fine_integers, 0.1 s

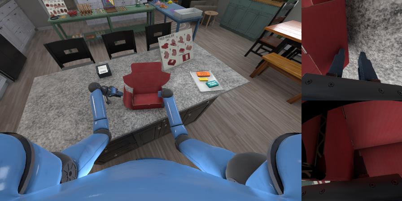R 670 -100 1051, 64 5 -77, -9 100 0, 14. L 616 247 1097, 34 -53 -78, 11 85 -52, 32. Base. Head 0 55. Camera 97 1 1758, 58 0 -82, 0 -100 0
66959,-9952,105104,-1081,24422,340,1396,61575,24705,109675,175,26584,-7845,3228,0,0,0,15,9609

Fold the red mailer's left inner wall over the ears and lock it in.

67357,-10149,103972,-1053,24375,296,455,62056,22248,110872,202,26535,-6927,3233,-16,0,-2,18,9608
